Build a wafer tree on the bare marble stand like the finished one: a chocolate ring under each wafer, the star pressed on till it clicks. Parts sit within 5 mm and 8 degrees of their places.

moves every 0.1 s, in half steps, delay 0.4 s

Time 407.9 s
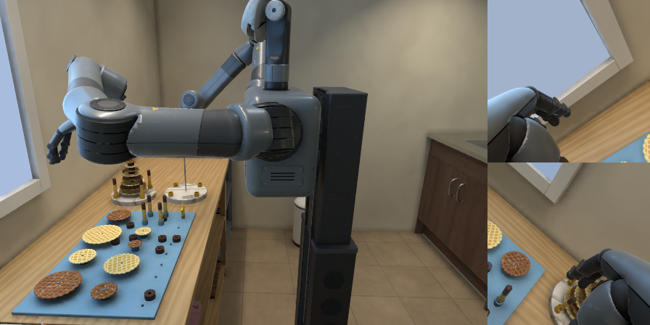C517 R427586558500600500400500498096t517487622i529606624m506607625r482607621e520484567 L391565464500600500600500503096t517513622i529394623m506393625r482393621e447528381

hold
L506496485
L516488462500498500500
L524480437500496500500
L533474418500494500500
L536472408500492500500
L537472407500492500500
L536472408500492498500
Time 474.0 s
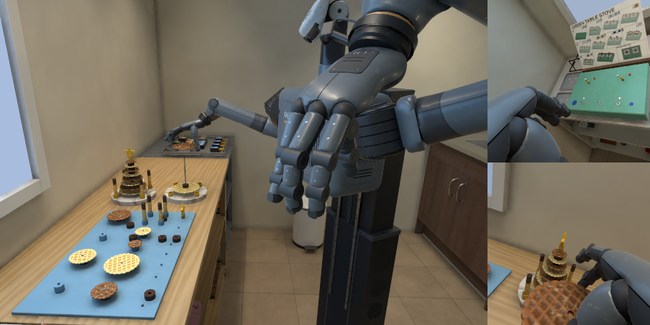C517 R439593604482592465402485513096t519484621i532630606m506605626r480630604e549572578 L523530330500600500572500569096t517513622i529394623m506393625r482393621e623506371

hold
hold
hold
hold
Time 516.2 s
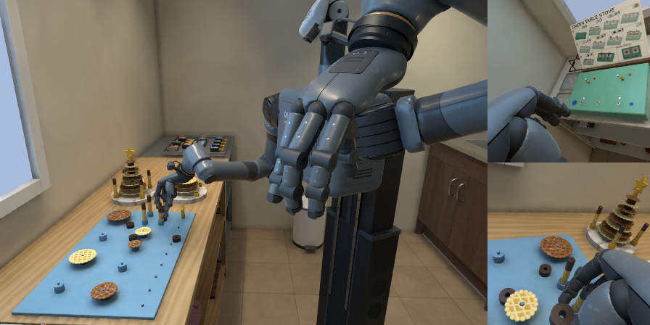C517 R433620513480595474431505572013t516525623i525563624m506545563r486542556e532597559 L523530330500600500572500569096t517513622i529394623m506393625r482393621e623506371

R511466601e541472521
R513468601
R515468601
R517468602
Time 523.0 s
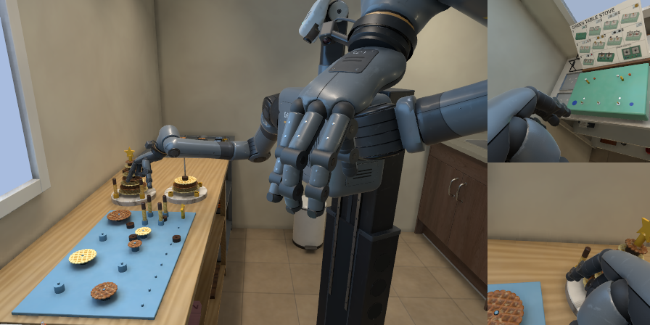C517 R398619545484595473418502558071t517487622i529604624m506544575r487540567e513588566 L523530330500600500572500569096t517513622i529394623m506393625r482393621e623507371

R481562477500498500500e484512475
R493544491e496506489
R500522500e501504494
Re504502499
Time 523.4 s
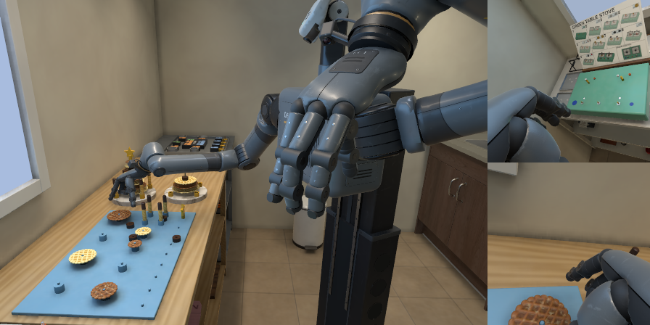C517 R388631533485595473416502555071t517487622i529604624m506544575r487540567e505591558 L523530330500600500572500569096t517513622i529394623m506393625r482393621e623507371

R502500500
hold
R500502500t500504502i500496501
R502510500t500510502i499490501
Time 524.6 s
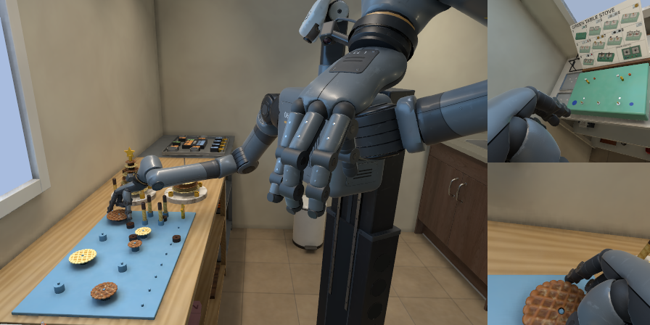C517 R387641531485595473416502554059t517494624i528597626m506544573r487540565e503594554 L523530330500600500572500569096t517513622i529394623m506393625r482393621e623507371

Rm500500497r500500497
hold
Rm500500497r500501498
hold
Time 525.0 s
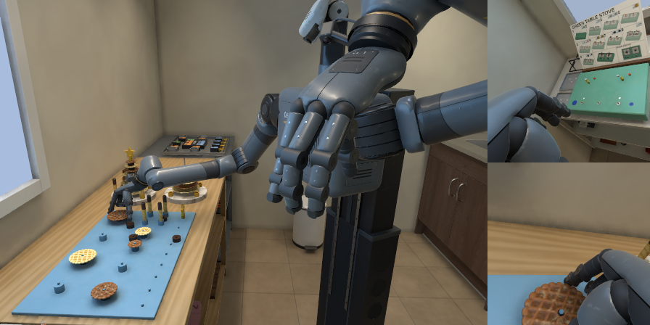C517 R387641531485595473416502554058t517495624i528595627m506544569r487540561e503594554 L523530330500600500572500569096t517513622i529394623m506393625r482393621e623507371

R500496500
R500490500m500501499r500501499
R500484500
R503472505
R508450511
R517432523
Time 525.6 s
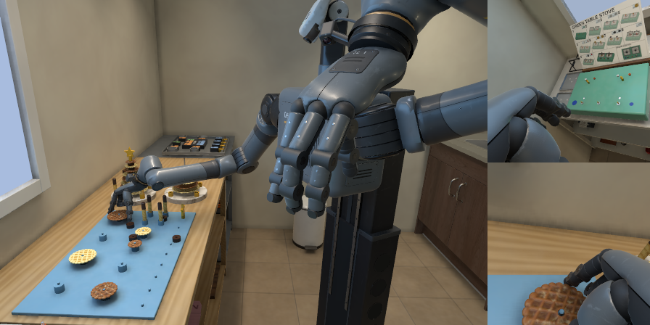C517 R387640531485595473416502554058t516495624i528595627m506544565r487541559e503594554 L523530330500600500572500569096t517513622i529394623m506393625r482393621e623507371

R532426539
R544432555502500500500e541474549
R551442565e551472548
R554450569e556474543
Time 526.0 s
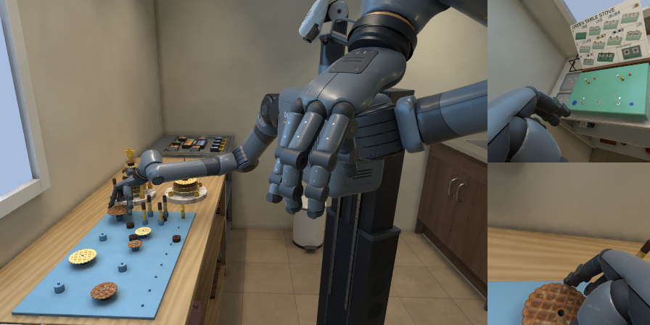C517 R388634532485595473416502554058t516495624i528595627m506545565r487542558e503592556 L523530330500600500572500569096t517513622i529394623m506393625r482393621e623507371

R558458572
R557462574
R557462574
R559464574
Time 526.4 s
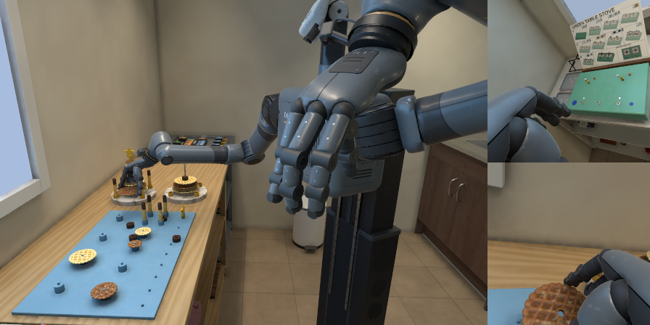C517 R398618545484595474416501555058t516495624i528595627m506545565r487542558e515586568 L523530330500600500572500569096t517513622i529394623m506393625r482393621e623506371

R559466576
R559464576t501506502
R559464574e557476513
R557466574e553476510
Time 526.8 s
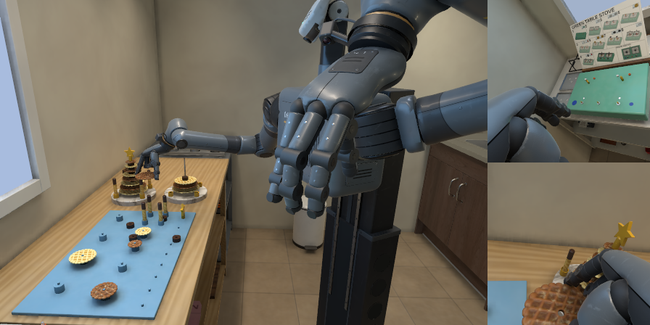C517 R409610560484595473416501555058t516495624i528595627m506545565r487542558e525583573 L523530330500600500572500569096t517513622i529394623m506393625r482393621e623506371

R557466576e548480505
R559468576e546482503
R561472576e542482500
R559480576
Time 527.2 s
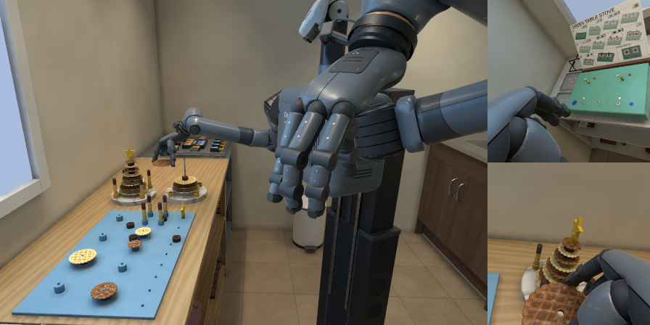C517 R423601579484595473416501555058t516495624i528595627m506545565r487542558e541577577 L523530330500600500572500569096t517513622i529394623m506393625r482393621e623507371

R557500574
R549518562
R528530539502502500500
R512532516
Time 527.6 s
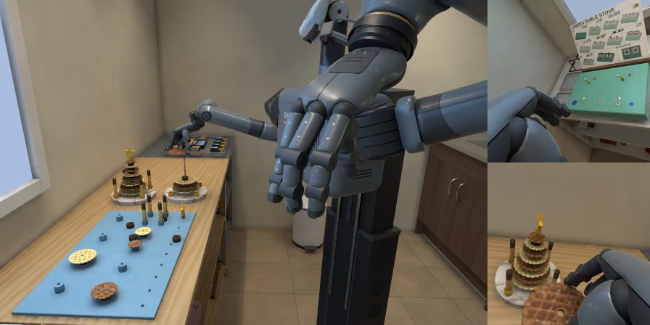C517 R436594596484595473416501554058t517495624i528595627m506545565r487542558e551573577 L523530330500600500572500569096t517513622i529394623m506393625r482393621e623506371

hold
R498504500
hold
R500500500
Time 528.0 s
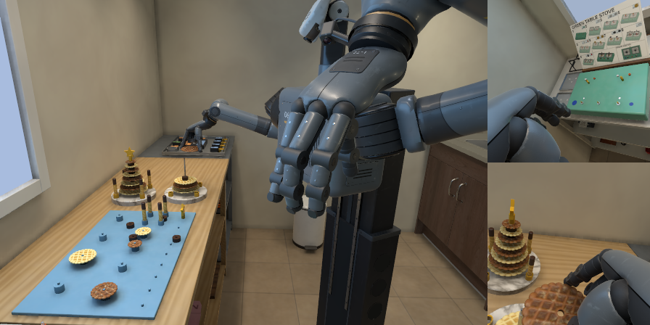C517 R445598607484595474416501555058t517495624i528595627m506545565r487542558e555574575 L523530331500600500572500569096t517513622i529394623m506393625r482393621e623506371

R497500493
R489500482
R481500469
R476500458
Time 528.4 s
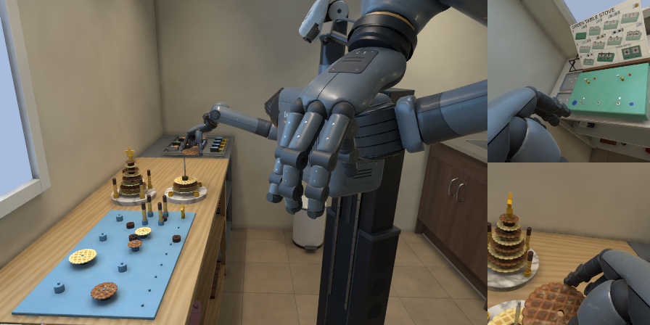C517 R445600608484595474417501555058t517495624i528595627m506545565r487542558e555574575 L523530330500600500572500569096t517513622i529394623m506393625r482393621e623506371

R476500458
R481502467
R487506480
R495512491
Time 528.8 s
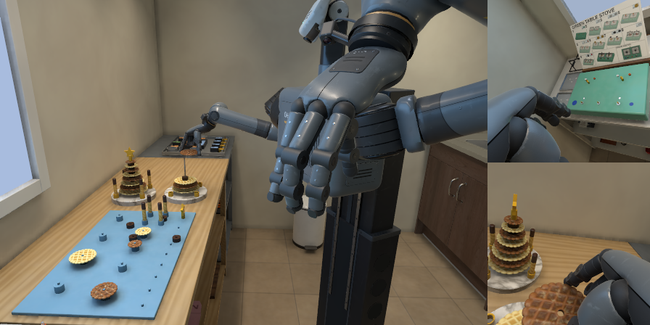C517 R442600603484595474417501555058t517495624i528595627m506545565r487542558e554576575 L523530330500600500572500569096t517513622i529394623m506393625r482393621e623506371

R498514498
R500516500
R500518500
R500518500
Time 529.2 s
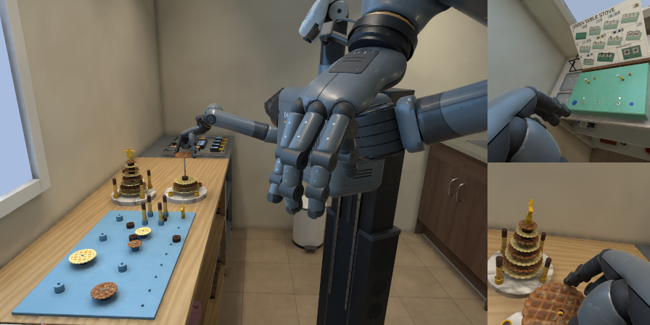C517 R438601596484595474417501555058t517495624i528595627m506545565r487542558e552577575 L523530330500600500572500569096t517513622i529394623m506393625r482393621e623506371

R500522500
R500532500
R500542500
R500552502e503508492
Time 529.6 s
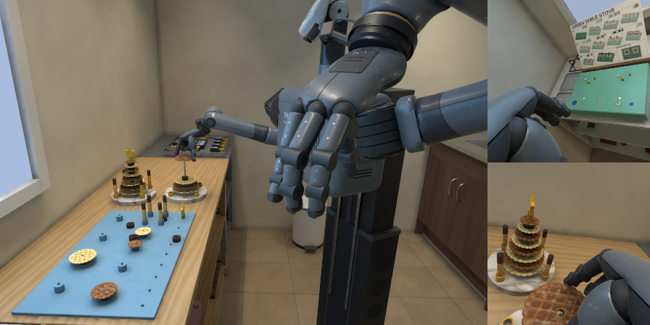C517 R438605596484595474417501555058t517496624i528595627m506545565r487542558e552578574 L523530330500600500572500569096t517513622i529394623m506393625r482393621e623506371

R500558502
R500556500
R500546500
R500530500
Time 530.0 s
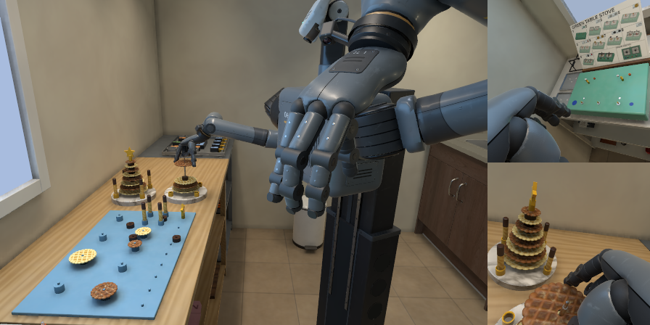C517 R438613596484595474416501555058t517495624i528595627m506545565r487542558e553580572 L523530330500600500572500569096t517513622i529394623m506393625r482393621e623506371

R500516498
R500508500
hold
hold
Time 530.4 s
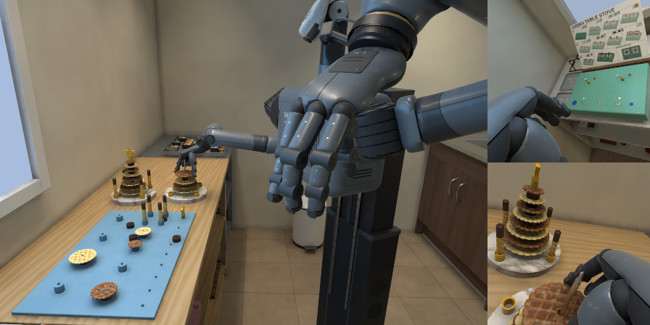C517 R438624596484595474416501555058t517496624i528595627m506545565r487542558e553583570 L523530330500600500572500569096t517513622i529394623m506393625r482393621e623506371

Rt501505501
Rt500502500
R500500500t500499500i500501500
Ri500502500
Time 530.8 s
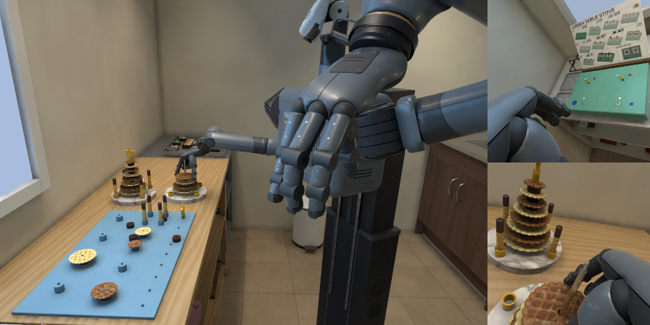C517 R438625596484595474416501555058t517495624i528595627m506545565r487542558e553583569 L523530330500600500572500569096t517513622i529394623m506393625r482393621e623506371

Rt500499500i500503499
Rt500499500i500503499
Rt500498499i500503499
Ri500504499
Ri500505499
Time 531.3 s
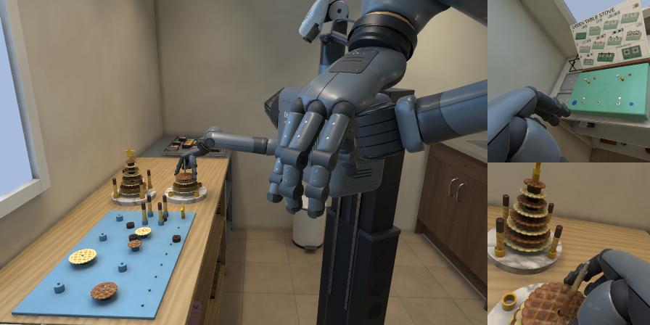C517 R438625596484595474416501555060t517493624i528596627m506545565r487542558e553583569 L523530330500600500572500569096t517513622i529394623m506393625r482393621e623506371

hold
Rt500498500i500504499m500499503r500499503
Rt500497500i500503499m500500506r500499505
Ri500503499m500500506r500499506
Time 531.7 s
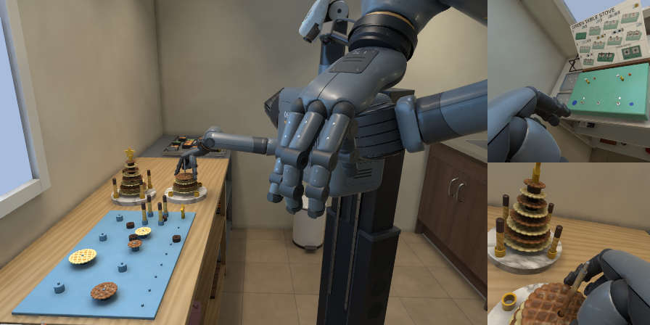C517 R438625596484595474416501555062t516492623i528596627m506545565r487542558e553583569 L523530330500600500572500569096t517513622i529394623m506393625r482393621e623506371

Ri500503499m500500506r500499505
Rt501499500m500499504
Ri500504499m500499503r500500502
Rm500500502
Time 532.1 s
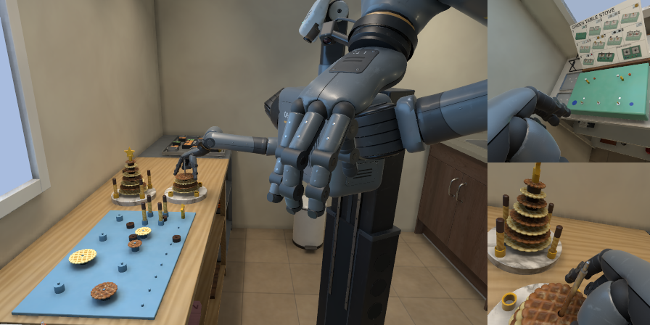C517 R438625596484595474416501555067t516489622i528601625m506544569r487541562e553583569 L523530330500600500572500569096t517513622i529394623m506393625r482393621e623506371

Rr500500501
hold
R500498500t500501500i500496501
R503478505t500506501i499490501
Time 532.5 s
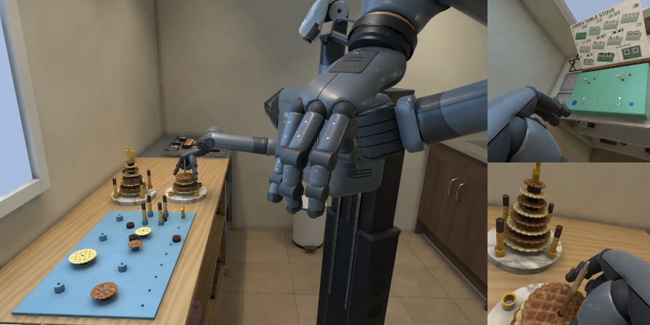C517 R438625596484595474416501555069t517488622i529603624m506543574r487540566e553583569 L523530330500600500572500569096t517513622i529394623m506393625r482393621e623506371

R505452507t500511502i499486501
R507426505t500515501i499489500
R508406499t500513500i499490499
R500408474498502500500t499510500i499491500
R488424444498504500500i500495500
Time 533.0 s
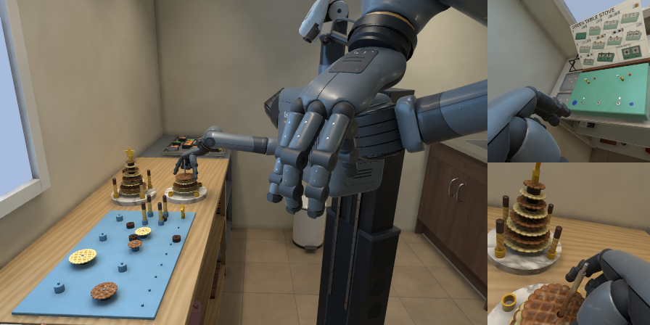C517 R439622597484595474417501555063t517492623i528597625m506544575r487540567e553582571 L523530330500600500572500569096t517513622i529394623m506393625r482393621e623506371

R478454420498506498500t500504500i500497500
R473486403498506498500t501514499i499488499m500500498r500500498
R469508398498506500500t500501500i500499500m500499500r500500501
R469520398498506500500t500499500m500500501r500500501e472518496
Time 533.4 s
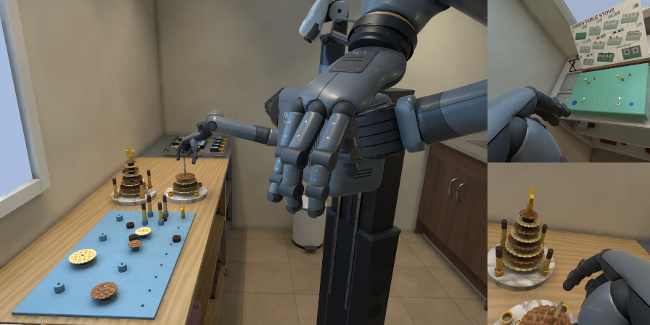C517 R439603593483595474417501556041t517507624i527584625m506544575r487540567e553577574 L523530331500600500572500569096t517513622i529394623m506393625r482393621e623506371

R471526398498504500500t500495500m500500501r500500501
R473526399498504500500
R477528397498506500500
R484528396498506500500
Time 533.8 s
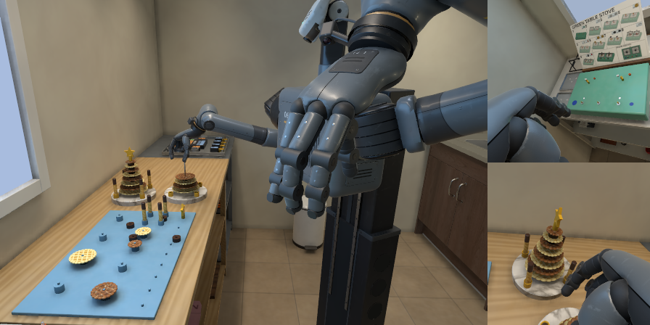C517 R434600575483595474420502560029t517515623i526576625m506544574r487540566e550580573 L523530330500600500572500569096t517513622i529394623m506393625r482393621e623506371

R492528396498506500500e462524484
R500528397498506500500e467524481
R512528399496506499500e471526475
R522528400496506497500e480526475
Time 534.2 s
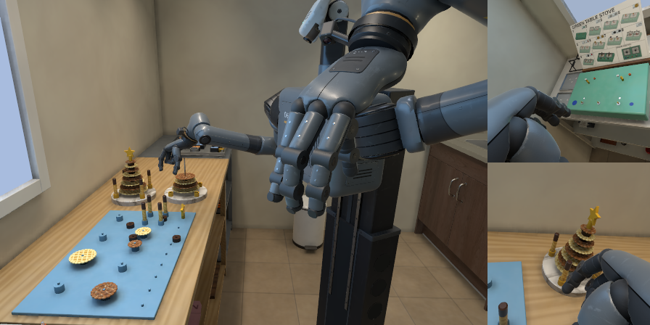C517 R429607549482595474423503564036t517510623i527582625m506544575r487540567e540587570 L523530330500600500572500569096t517513622i529394623m506393625r482393621e623506371

R537528405498506498500e490524474
R551528409498504500500e504522474
R558534416498504500500e512520474
R559540422498504498500e516518474
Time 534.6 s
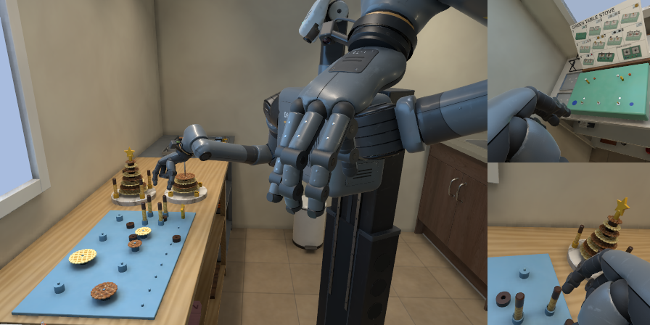C517 R430613526481595474426504568036t517510623i527582625m506544575r487540567e533592564 L523530330500600500572500569096t517513622i529394623m506393625r482393621e623507371

R551558433498504498500e520514477
R539574445e521510481
R524568465e518506489
R510552485e513502496
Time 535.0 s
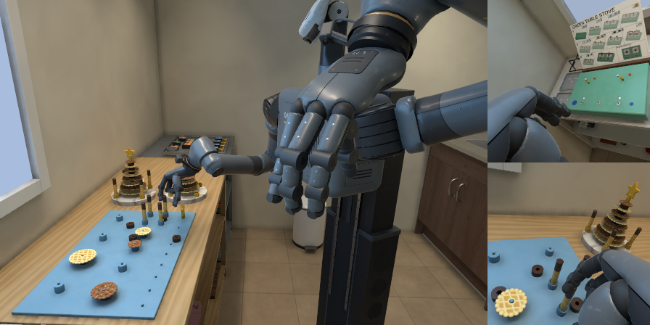C517 R440619509480595474429504570036t517510623i527582625m506544575r487540567e535596560 L523530330500600500572500569096t517513622i529394623m506393625r482393621e623507371

R505532497
hold
hold
hold
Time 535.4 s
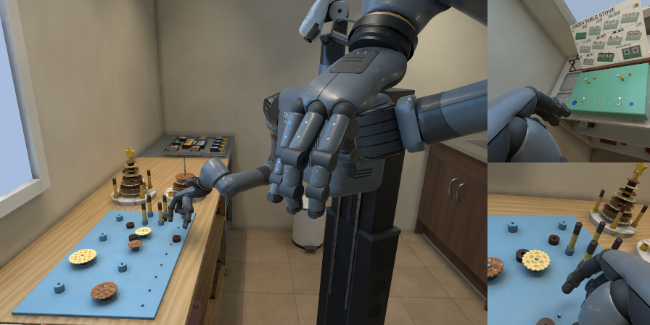C517 R450634497480595474430505572036t517510623i527582625m506544575r487540567e539599556 L523530330500600500572500569096t517513622i529394623m506393625r482393621e623506371

R492510497t500503500i500498500
R487520494500502500500t499509500i499493500
R489524494t500513500i499488500
R493524495t500511500i499488500
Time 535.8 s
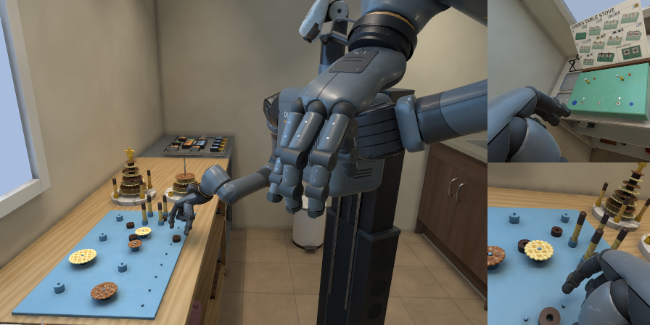C517 R450637497480595474430505571036t517510623i527582625m506544575r487540567e539598556 L523530330500600500572500569096t517513622i529394623m506393625r482393621e623506371

R496520497t500509500i499489500
R498514500t500507500i500494500
Rt500502500i500496500
Rt500499500
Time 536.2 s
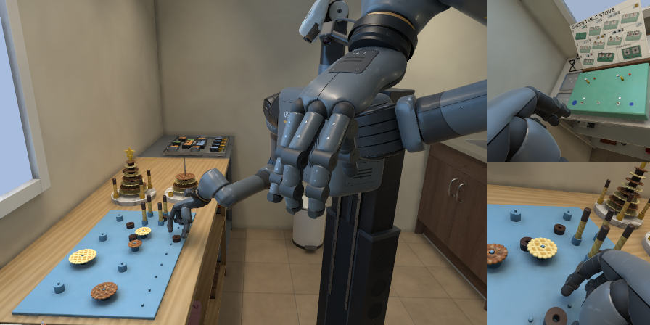C517 R448641495480595474431505572023t517520624i526573625m506544575r487540567e538600554 L523530330500600500572500569096t517513622i529394623m506393625r482393621e623506371

Rt500502499i499494498m500500499r500500499
Rt501507498i499491497m500500497r500500497
Rt501510498i499490497
Ri499492498m500500497r500500497
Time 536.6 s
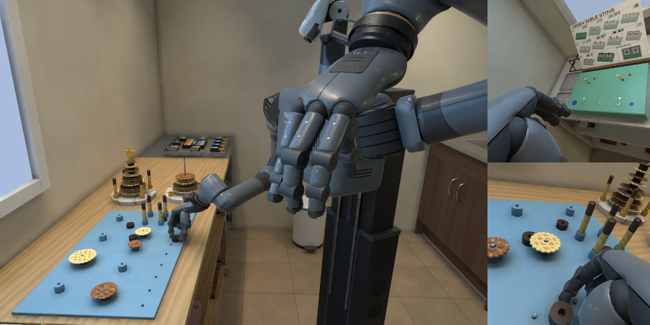C517 R447643495480595474431505572013t517525624i525566625m506544575r487540567e538600553 L523530330500600500572500569096t517513622i529394623m506393625r482393621e623506371

Rt501510498i499491498m500500497r500500497
Rt502510498m500500497r500500497
Rm500500497r500500497
hold
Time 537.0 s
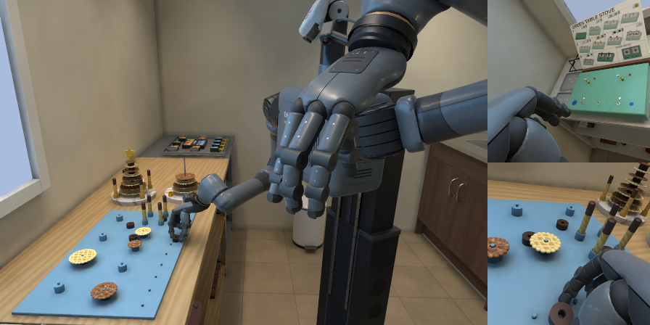C517 R447643495480595474431505572012t516525623i525563624m506544572r487540564e538600553 L523530330500600500572500569096t517513622i529394623m506393625r482393621e623506371

Rm500500497r500500497
R500496500
R500490500
R500482500m500500497r500501499
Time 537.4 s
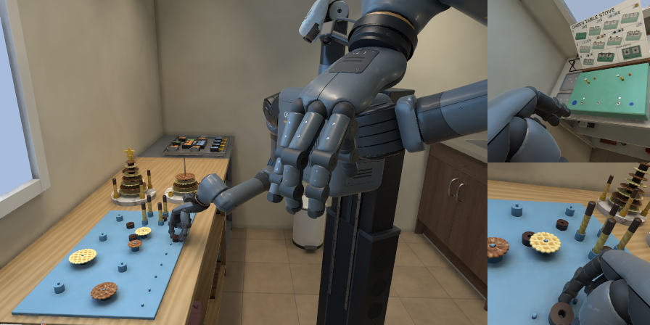C517 R447643495480595474431505572012t516526623i525564625m506544568r487540560e538600553 L523530330500600500572500569096t517513622i529394623m506393625r482393621e623506371

R499476504
R494466525e501488520
R488456553m500501499r500501499e505478535
R484452574e514470543
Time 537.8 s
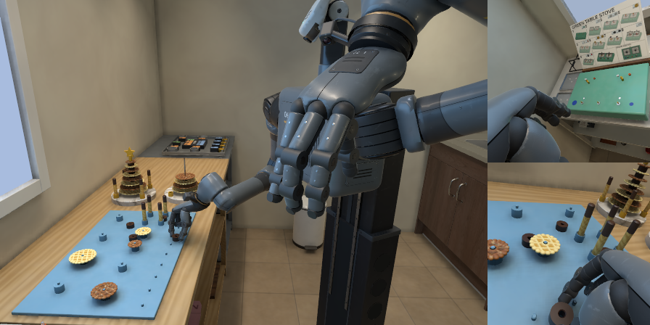C517 R447642495480595474431505572012t516526623i525564625m506544566r487540558e538600553 L523530330500600500572500569096t517513622i529394623m506393625r482393621e623506371

R482456588e520466544
R482458592500500502500e524462542
R484458593
R488458593
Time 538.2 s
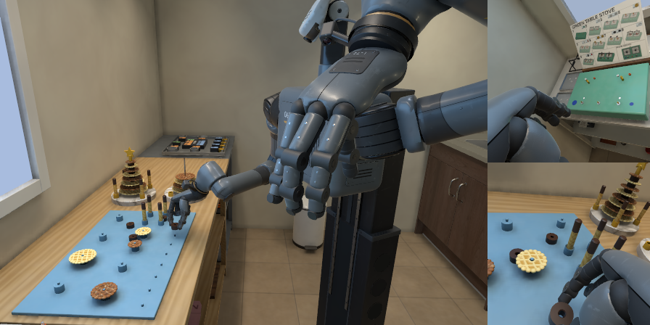C517 R445632505480594474431505572012t516526623i525564625m506545563r487542557e539596560 L523530330500600500572500569096t517513622i529394623m506393625r482393621e623506371

R492460594
R495460596e530460527
R497460597502500500500
R499458595
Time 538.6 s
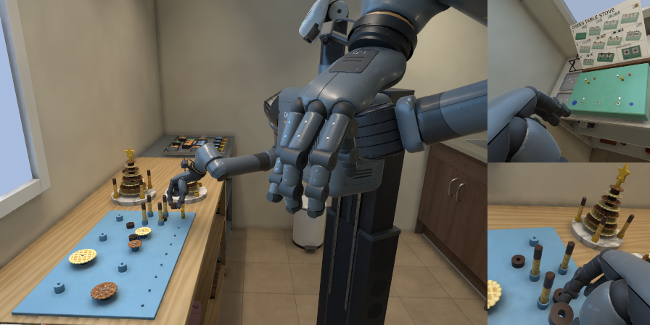C517 R441623526480594473431506572012t516526623i525564625m506545563r487542557e545588568 L523530330500600500572500569096t517513622i529394623m506393625r482393621e623506371

R503460596
R506460594e528466512
R506460594e522466514
R505460596e519470511
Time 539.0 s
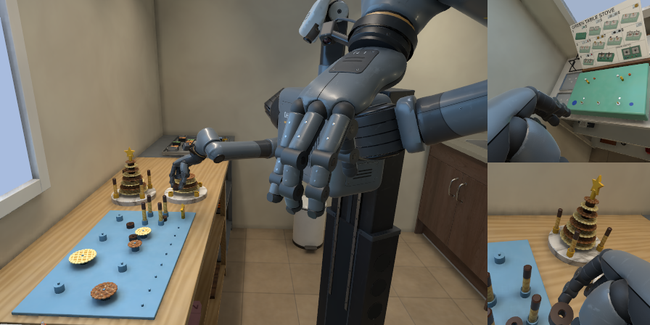C517 R439614547480594473431506572012t516526623i525564625m506545563r487542557e552580573 L523530330500600500572500569096t517513622i529394623m506393625r482393621e623507371

R507460596e515474510
R507460596502500500500e508494501
R507464596e499510496
R509470597
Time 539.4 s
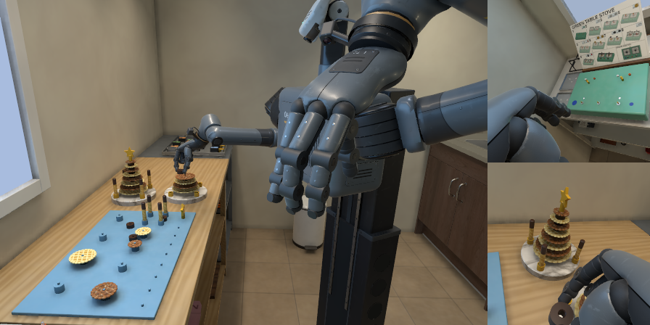C517 R440605569480594473431506572012t516526623i525564625m506545563r487542557e557572576 L523530330500600500572500569096t517513622i529394623m506393625r482393621e623506371

R508478590
R505494570
R503510545
R501510520
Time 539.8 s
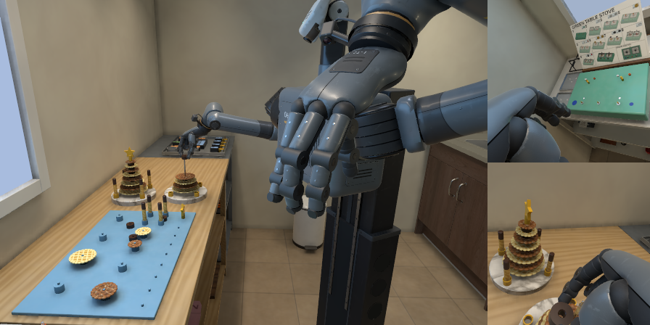C517 R441598587480594473430505572012t516526623i525564625m506545563r487542557e557572576 L523530330500600500572500569096t517513622i529394623m506393625r482393621e623506371

hold
R502500500
hold
R498500498
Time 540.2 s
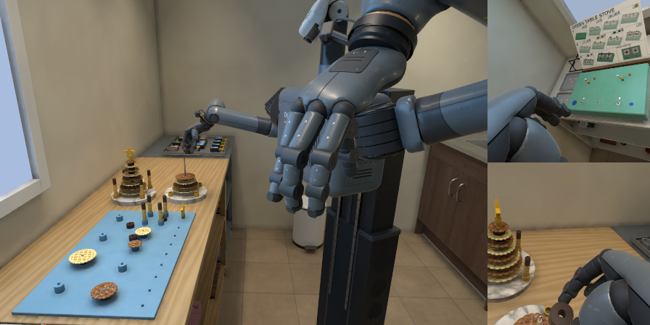C517 R442597601480594473430505572012t516526623i525564625m506545563r487542557e556570577 L523530331500600500572500569096t517513622i529394623m506393625r482393621e623506371

R490500488
R483502479
R483504477t503510498r500501500
R485506479
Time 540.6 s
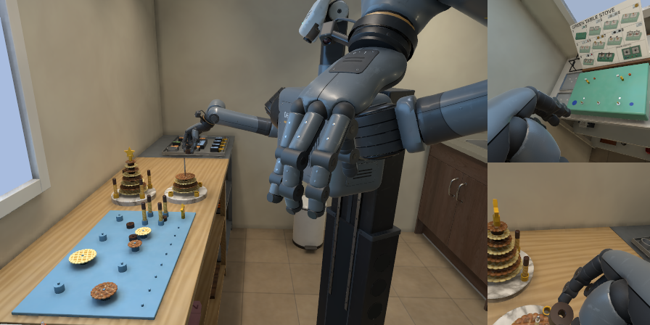C517 R442597601480594474431505572012t516526623i525564625m506545563r487542557e556570577 L523530330500600500572500569096t517513622i529394623m506393625r482393621e623506371

R492510489
R498512498
R500514500
R500518500
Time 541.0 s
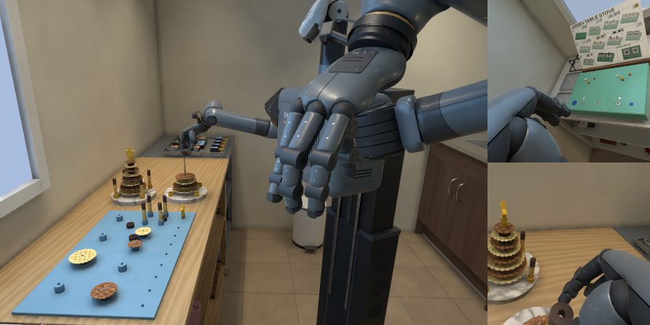C517 R439598597480594474431505572012t516526623i525564625m506545563r486542557e554571577 L523530330500600500572500569096t517513622i529394623m506393625r482393621e623506371

R500520500
R500520500
R500526500
R500536500
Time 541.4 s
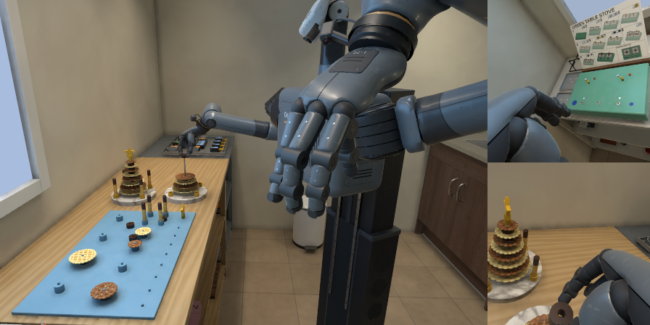C517 R438601596480594474431505572012t517526623i525564625m506545563r486543557e554572577 L523530330500600500572500569096t517513622i529394623m506393625r482393621e623506371

R500546500
R500554500e504512490
R500554502
R500548500
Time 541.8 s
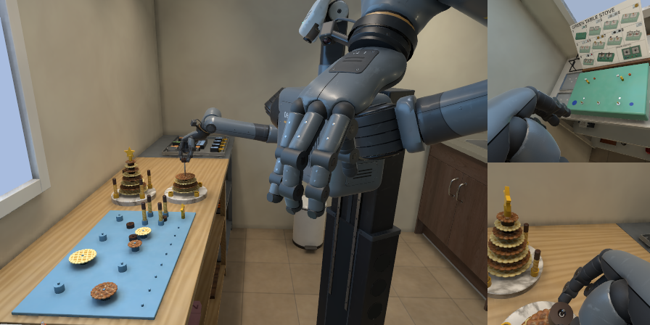C517 R438608596480594474431505572012t517526623i525564625m506545563r486543557e554575575 L523530330500600500572500569096t517513622i529394623m506393625r482393621e623506371

R500534500
R500520500
hold
hold
